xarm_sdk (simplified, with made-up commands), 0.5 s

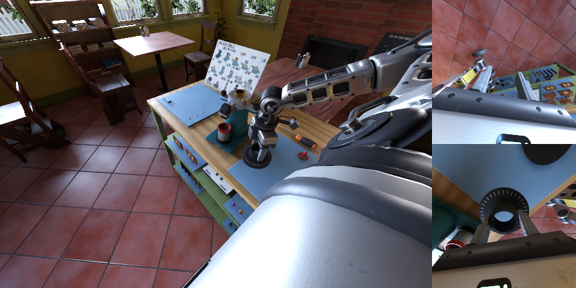R 276 -418 903, 0 0 -100, -83 56 0, 57. L 359 240 1003, 0 0 -100, 87 -50 -1, 52. Base. Head -42 47. Camera 99 -53 1343, 51 -46 -73, -67 -74 0
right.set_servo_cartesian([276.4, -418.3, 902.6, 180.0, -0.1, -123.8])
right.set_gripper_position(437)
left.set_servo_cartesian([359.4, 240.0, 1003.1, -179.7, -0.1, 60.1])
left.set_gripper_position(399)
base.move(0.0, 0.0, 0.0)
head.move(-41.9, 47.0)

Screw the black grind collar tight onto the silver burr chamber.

right.set_servo_cartesian([353.2, -462.9, 1018.5, 180.0, 0.0, -81.4])
right.set_gripper_position(360)
